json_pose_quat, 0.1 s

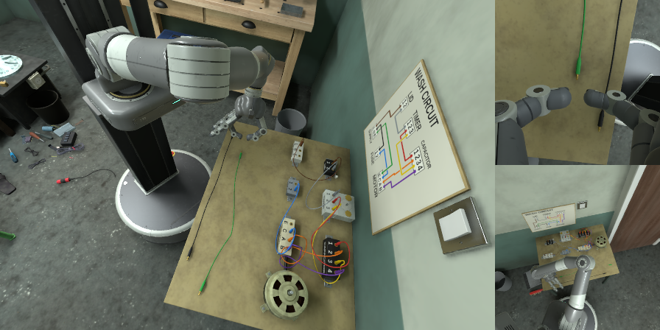R 353 246 71, 21 -33 -92, -79 -62 4, 14, tips 0 -20 158, 30 122 159, 0 18 160, -30 122 159. Base. Camera 706 -200 760, -31 45 -84, 71 70 11
{"arm": {"position": [0.353, 0.246, 0.071], "rotation": [0.107, 0.883, -0.425, 0.170], "gripper": 0.014, "thumb": [0.000, -0.020, 0.158], "index": [0.030, 0.122, 0.159], "middle": [0.000, 0.018, 0.160], "ring": [-0.030, 0.122, 0.159]}, "base": [0.000, 0.000, 0.000]}

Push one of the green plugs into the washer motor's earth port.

{"arm": {"position": [0.347, 0.242, 0.067], "rotation": [0.108, 0.881, -0.431, 0.161], "thumb": [0.000, -0.019, 0.157], "index": [0.030, 0.125, 0.156], "middle": [0.000, 0.019, 0.160], "ring": [-0.030, 0.126, 0.156]}}
